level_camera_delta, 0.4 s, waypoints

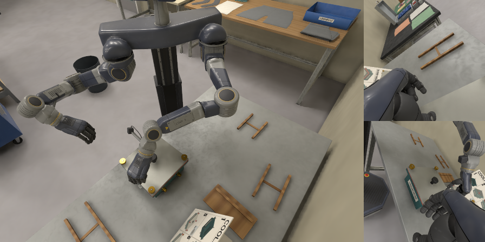R -469 675 501, -1 100 0, 100 1 -5, 40, tips 15 19 124, 21 74 126, 4 74 125, -13 75 122, -28 76 109. L -217 758 340, 0 100 0, 57 0 82, 24, tips 15 -19 125, 15 -74 126, 6 -44 74, -10 -40 66, -22 -39 60. Base. Camera 916, -4 76 65, 100 5 0

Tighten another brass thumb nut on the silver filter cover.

R500500500500500500501t500500500i500499500m500500500r500500500l500500500 L397509592500537500499t500500500i500500500m500500499r500500500l500500500 B500500500
